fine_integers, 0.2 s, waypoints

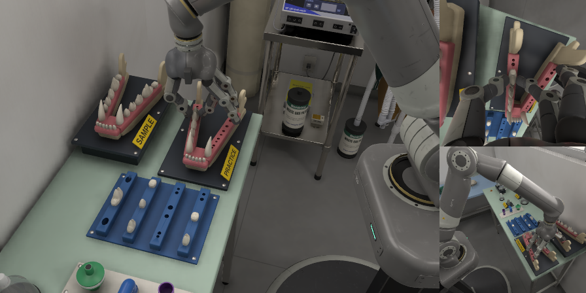R 501 -264 76, -8 0 -100, -99 6 8, 11, tips 0 -18 176, 30 94 176, 0 16 178, -30 98 175. Base. Camera 480 554 746, -4 -72 -70, -100 1 5
50143,-26356,7616,21162,-22384,-892,1080,0,-1838,17563,3034,9388,17591,0,1572,17820,-3034,9827,17520,0,0,0

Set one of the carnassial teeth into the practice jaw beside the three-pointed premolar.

50152,-26360,8263,21173,-22378,-888,1904,0,-2340,17563,3034,9845,17386,0,2072,17818,-3034,10160,17329,16,1,-2
